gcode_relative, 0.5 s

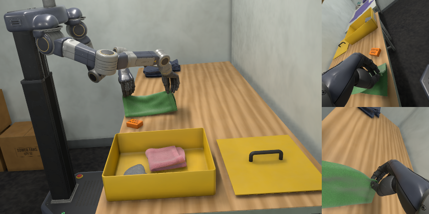R 592 -34 111, -2 -3 -100, 35 94 -3, 1, tips 17 43 122, 22 59 125, 4 58 125, -13 53 122, -28 55 109. L 354 -28 110, 1 -3 -100, -27 96 -3, 0, tips 16 -44 122, 21 -59 125, 4 -57 124, -12 -55 121, -27 -57 109. Base. Camera 609 -1552 639, -4 93 -38, 100 1 -8

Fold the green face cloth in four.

T1 G91 G1 X-4.8 Y-13.5 Z26.5 A0.5 B-0.4 C0.0 S0.0
T2 G91 G1 X-3.9 Y-15.7 Z25.7 A-1.2 B-0.5 C0.8 S0.1
T2 M100 (middle) -0.1 0.9 0.9
T2 M100 (ring) 0.0 1.3 0.0
